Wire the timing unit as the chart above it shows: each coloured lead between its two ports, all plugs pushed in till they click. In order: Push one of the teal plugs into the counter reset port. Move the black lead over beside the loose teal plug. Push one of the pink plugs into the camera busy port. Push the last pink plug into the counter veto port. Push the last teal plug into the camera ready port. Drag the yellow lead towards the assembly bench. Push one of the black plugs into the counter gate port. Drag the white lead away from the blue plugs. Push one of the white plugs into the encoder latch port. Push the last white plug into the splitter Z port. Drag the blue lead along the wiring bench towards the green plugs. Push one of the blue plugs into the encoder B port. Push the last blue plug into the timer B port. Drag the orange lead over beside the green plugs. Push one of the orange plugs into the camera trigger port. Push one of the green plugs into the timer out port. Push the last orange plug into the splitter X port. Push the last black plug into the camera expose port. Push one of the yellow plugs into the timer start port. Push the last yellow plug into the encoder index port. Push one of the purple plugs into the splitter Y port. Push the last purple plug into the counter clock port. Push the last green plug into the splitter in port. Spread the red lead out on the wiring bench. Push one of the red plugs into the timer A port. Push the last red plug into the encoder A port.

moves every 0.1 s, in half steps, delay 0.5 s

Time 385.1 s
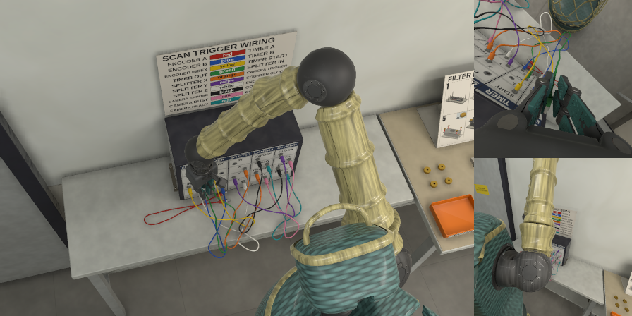C560 R491860430499600501415500447012e553702411

R516570545e462546555
R501550530
R500524515
R501506504
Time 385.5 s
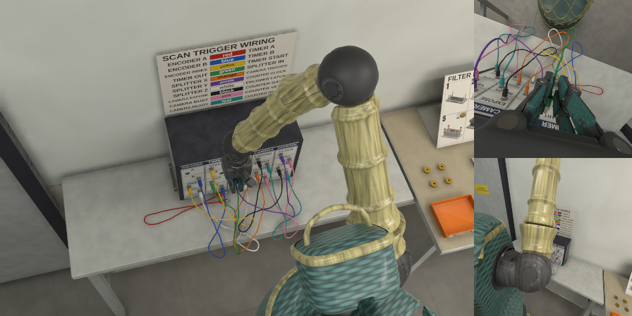C560 R513866437499600500403499476012e558701413

hold
hold
hold
hold
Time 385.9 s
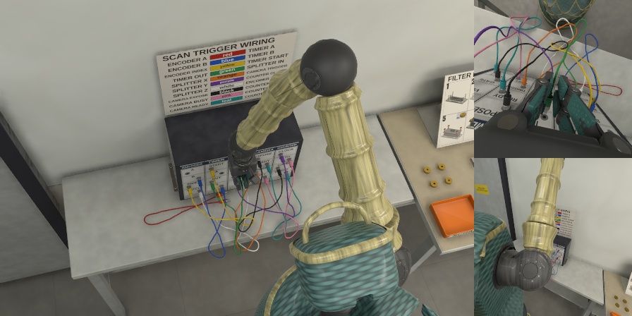C560 R515878445500600500403500477012e553708422

R493498504499506502500
R487496509498510501500
R489498509498508501500
R495500509
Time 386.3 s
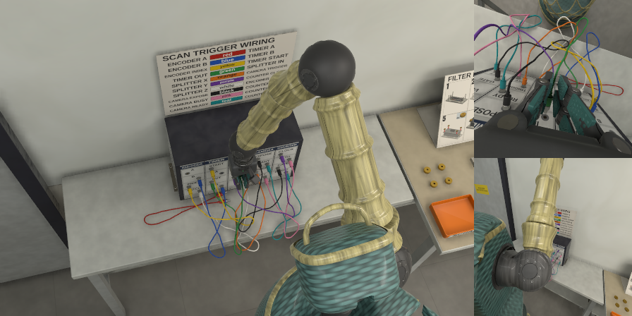C560 R515878445500600501403500477012e552708422

R498500508
R497498510
R496498513
R495500517
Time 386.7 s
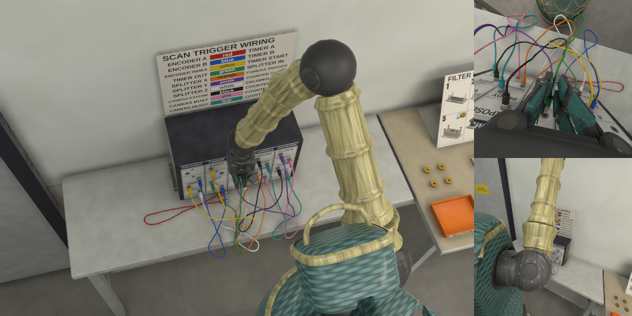C560 R513877447499600499402499482012e553709423

R494500519
R494500519504500501500
R495502517508500502500
R496502511508500500500
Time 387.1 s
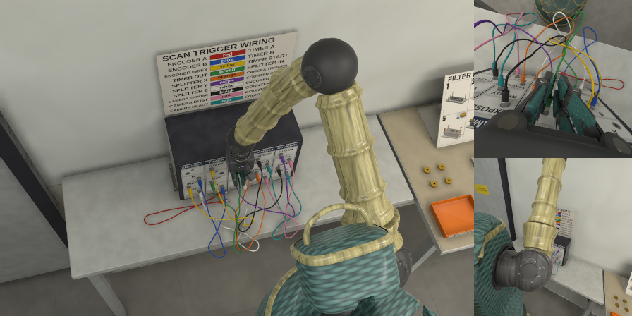C560 R513877449499600499402499482012e554710425

R496502511508500500500
hold
hold
R498500508
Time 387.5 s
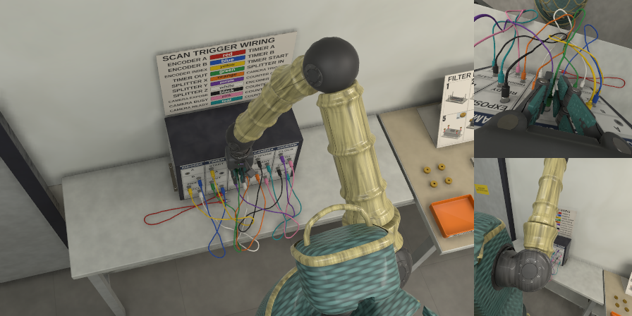C560 R512877450499600499402499482012e555711426

R497500503504500501510
R497500503502502501509
hold
R500500500502500501500
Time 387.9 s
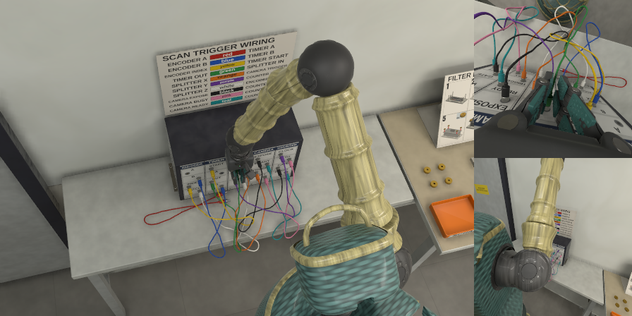C560 R512878450499600502402499481012e552710424

hold
R502492492
R502482488
R504470480
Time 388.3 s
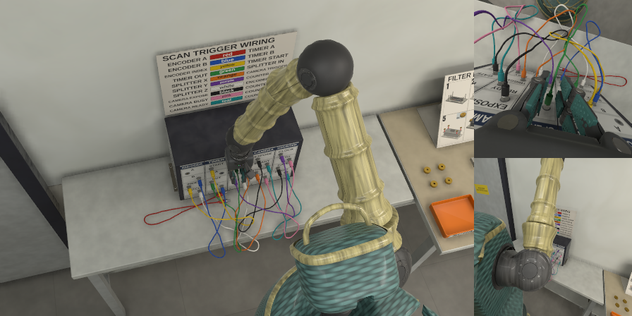C560 R512878451499600502402499482021e552710423

R501460471
R485448460498494499500
R464442453498486499513
R445460460494464498500e525492501
